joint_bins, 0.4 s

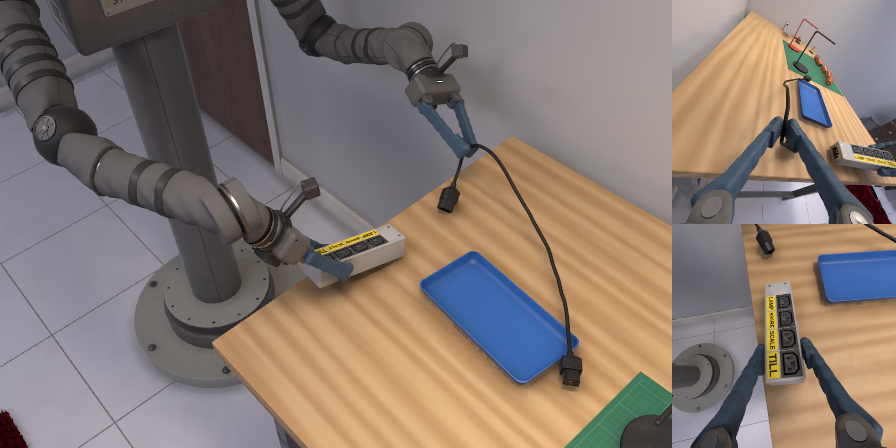R joints 65 8 -57 45 -120 84 -96, 694 20 59, 5 60 -80, 99 6 11, 49. L joints 5 20 9 108 -159 56 -8, 642 357 99, 92 -16 -37, -2 -94 34, 5. Camera 1418 -371 986, -61 34 -71, 55 83 -7

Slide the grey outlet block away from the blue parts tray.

123 133 136 127 137 127 123 83 134 126 121 123 127 128 126 1
